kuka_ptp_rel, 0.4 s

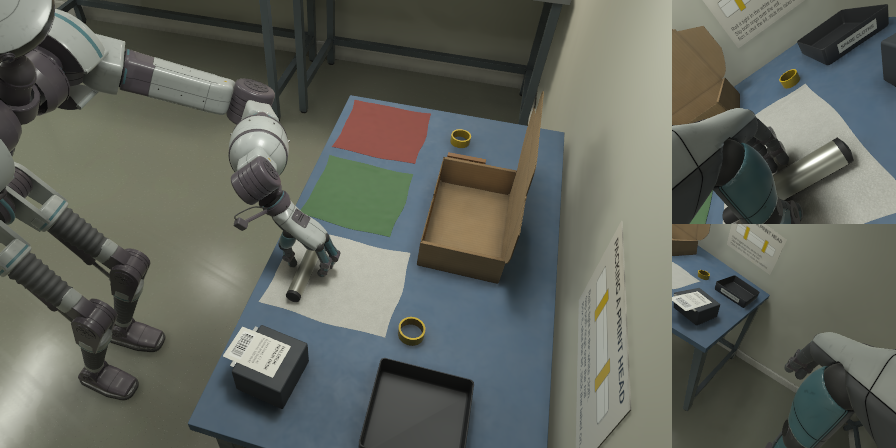R joints 45 147 -48 110 -4 30 127, 471 -679 1146, 0 0 -100, 100 0 0, 119, tips 21 -14 152, 30 130 154, 6 130 155. L joints 93 27 -66 104 34 -90 64, 783 -14 874, 0 -1 -100, -100 0 0, 53, tips 22 -21 153, 30 -95 155, 6 -93 155. Torso joints 384. Base. Camera 1096 -807 1939, -20 65 -74, 96 29 0

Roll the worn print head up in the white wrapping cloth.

R: PTP_REL {A1 0.05, A2 0.00, A3 -0.04, A4 0.02, A5 -0.01, A6 0.01, A7 -0.02}
L: PTP_REL {A1 0.53, A2 -0.09, A3 0.49, A4 0.29, A5 0.55, A6 -0.80, A7 -0.20}
L: GRIP(52.2)
